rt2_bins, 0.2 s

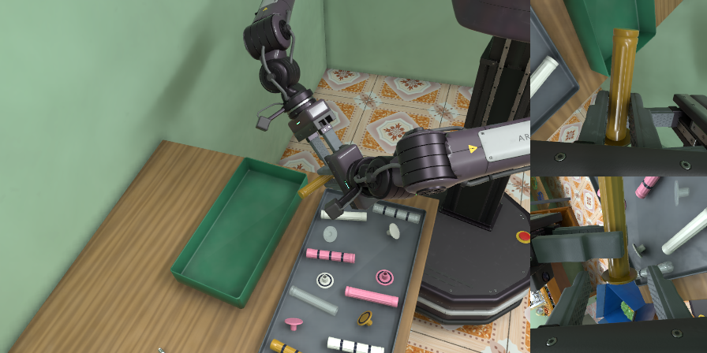R 444 -215 170, 25 73 -64, -21 -60 -77, 54. L 482 -215 163, -24 -72 -65, -21 -61 76, 18. Camera 976 90 863, -47 -45 -76, -55 82 -15

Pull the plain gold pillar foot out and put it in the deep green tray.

0 130 133 124 128 128 128 130 128 128 128 128 128 128 255
